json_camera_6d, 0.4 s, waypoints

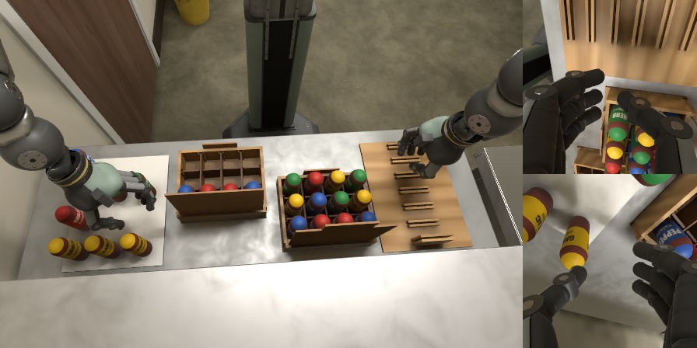R -268 76 617, 24 51 83, 66 -71 25, 48, tips 0 -34 145, 23 32 146, 0 32 147, -23 31 146. L 340 -36 669, -2 25 97, 5 97 -24, 15, tips 0 17 145, 23 -15 146, 0 -15 146, -23 -15 146. Base. Camera 769, 1 -39 -92
{"right": {"position": [-0.268, 0.076, 0.617], "rotation": [-0.715, -0.485, 0.503, 0.658, -0.711, 0.250], "gripper": 0.048, "thumb": [0.000, -0.034, 0.145], "index": [0.023, 0.032, 0.146], "middle": [0.000, 0.032, 0.147], "ring": [-0.023, 0.031, 0.146]}, "left": {"position": [0.340, -0.036, 0.669], "rotation": [0.998, -0.046, 0.035, 0.053, 0.968, -0.244], "gripper": 0.015, "thumb": [0.000, 0.017, 0.145], "index": [0.023, -0.015, 0.146], "middle": [0.000, -0.015, 0.146], "ring": [-0.023, -0.015, 0.146]}, "base": [0.000, 0.000, 0.000]}

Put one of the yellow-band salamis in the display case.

{"right": {"position": [-0.287, 0.129, 0.607], "rotation": [-0.717, -0.483, 0.502, 0.657, -0.709, 0.257], "gripper": 0.048, "thumb": [0.000, -0.034, 0.144], "index": [0.023, 0.032, 0.146], "middle": [0.000, 0.032, 0.147], "ring": [-0.023, 0.031, 0.146]}, "left": {"position": [0.340, -0.036, 0.670], "rotation": [0.998, -0.046, 0.036, 0.053, 0.969, -0.243], "gripper": 0.015, "thumb": [0.000, 0.017, 0.145], "index": [0.023, -0.015, 0.146], "middle": [0.000, -0.016, 0.146], "ring": [-0.023, -0.015, 0.146]}, "base": [0.000, 0.000, 0.000]}
